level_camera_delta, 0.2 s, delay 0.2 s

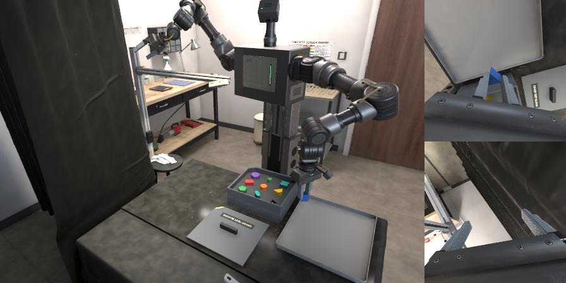R -380 157 1455, -86 50 7, -31 -41 -86, 110. L 343 657 855, 0 100 0, -91 0 -42, 26. Base. Camera 815, -2 43 90, 100 4 0

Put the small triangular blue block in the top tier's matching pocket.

R500500500 L413505555500499500475 B500500500
